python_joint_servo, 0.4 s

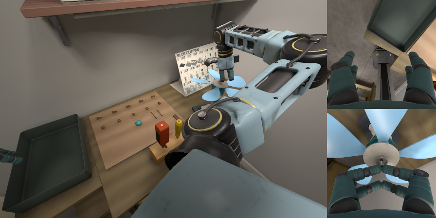R joints 60 130 -73 85 93 -95 32, 74 -713 1048, -32 -9 -94, 26 -97 1, 0, tips 19 -7 109, 19 8 109, -19 6 108, -19 -7 108. L joints 105 18 -92 77 -76 96 -31, 510 46 1077, 0 0 -100, 0 -100 0, 112, tips 19 66 131, 19 -66 131, -19 -66 131, -19 66 131. Torso joints 701. Base. Head -62 45. Camera 90 -74 1404, 33 -62 -71, -88 -47 0
right.servo_j([1.043, 2.271, -1.279, 1.481, 1.622, -1.650, 0.558])
right.gripper.move(0.000)
right.move_thumb(0.019, -0.007, 0.109)
right.move_index(0.019, 0.008, 0.109)
right.move_middle(-0.019, 0.006, 0.108)
right.move_ring(-0.019, -0.007, 0.108)
left.servo_j([1.840, 0.310, -1.610, 1.336, -1.331, 1.672, -0.538])
left.gripper.move(0.112)
left.move_thumb(0.019, 0.066, 0.131)
left.move_index(0.019, -0.066, 0.131)
left.move_middle(-0.019, -0.066, 0.131)
left.move_ring(-0.019, 0.066, 0.131)
torso.move(0.701)
base.move(0.000, 0.000, 0.000)
head.move(-1.081, 0.784)

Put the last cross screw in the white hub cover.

right.servo_j([1.048, 2.268, -1.296, 1.484, 1.620, -1.636, 0.562])
right.gripper.move(0.001)
right.move_thumb(0.019, -0.005, 0.108)
right.move_index(0.019, 0.005, 0.107)
right.move_middle(-0.019, 0.005, 0.108)
right.move_ring(-0.019, -0.006, 0.107)
